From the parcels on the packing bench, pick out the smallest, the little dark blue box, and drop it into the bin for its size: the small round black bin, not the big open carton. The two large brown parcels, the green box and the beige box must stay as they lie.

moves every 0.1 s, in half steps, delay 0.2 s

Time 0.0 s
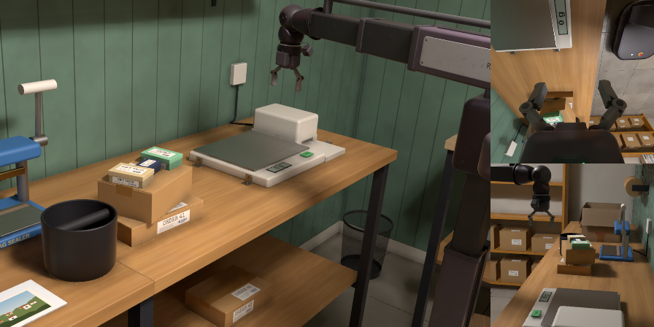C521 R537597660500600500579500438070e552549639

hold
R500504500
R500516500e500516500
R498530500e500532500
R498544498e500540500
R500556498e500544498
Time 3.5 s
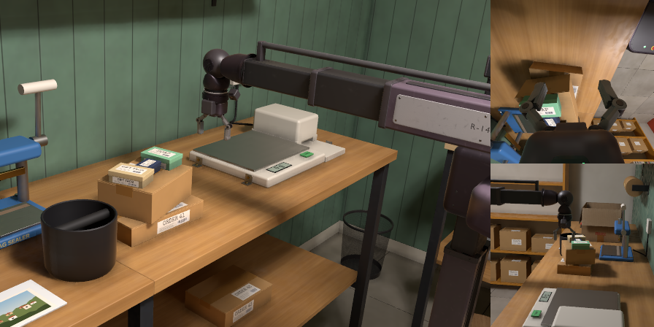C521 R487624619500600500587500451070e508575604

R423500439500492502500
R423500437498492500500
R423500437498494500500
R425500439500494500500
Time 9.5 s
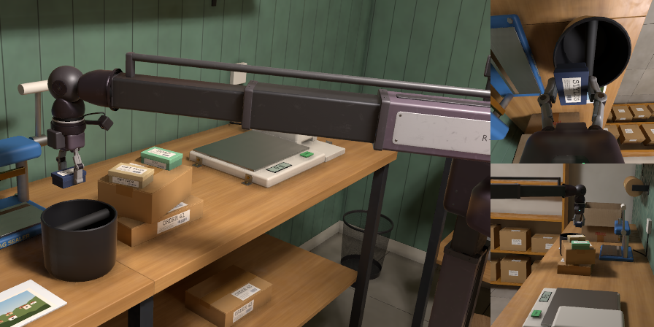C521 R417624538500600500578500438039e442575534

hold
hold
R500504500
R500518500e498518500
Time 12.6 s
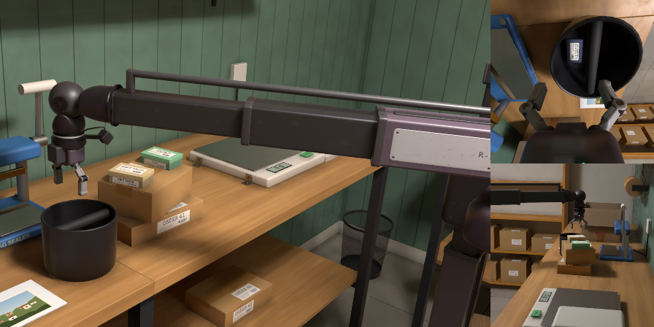C521 R417630538499600500578501437070e443582534

R500452500e498456500
R500468500e498468502
hold
hold
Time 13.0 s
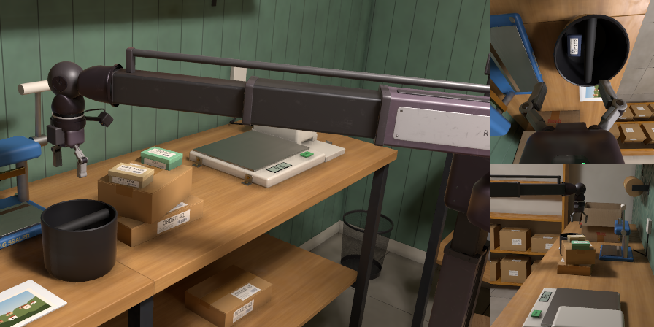C521 R417622538499600500578501437070e443572534

hold
hold
hold
hold
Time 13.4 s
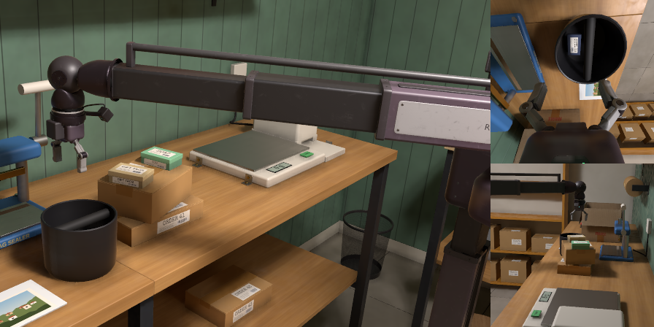C521 R417619538499600500578501437070e443570534

hold
hold
hold
hold
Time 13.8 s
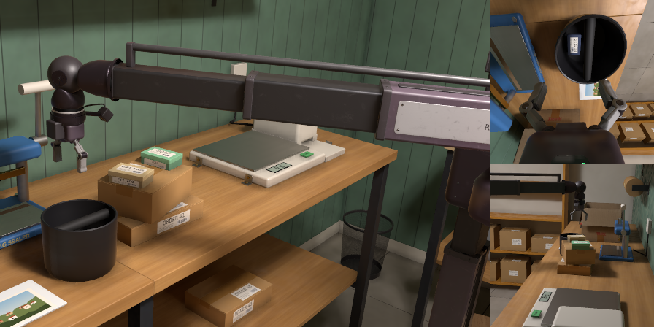C521 R417619538499600500578501437070e443570534

hold
hold
hold
hold
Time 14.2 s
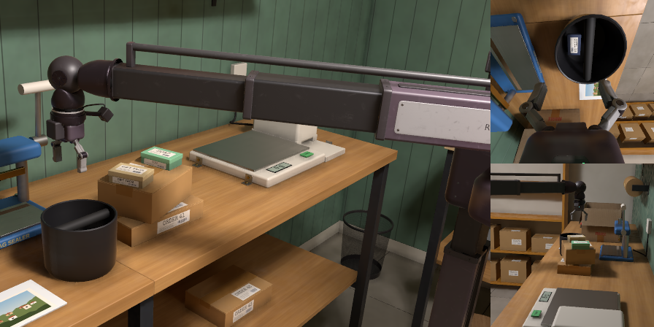C521 R417619538499600500578501437070e443570534

done
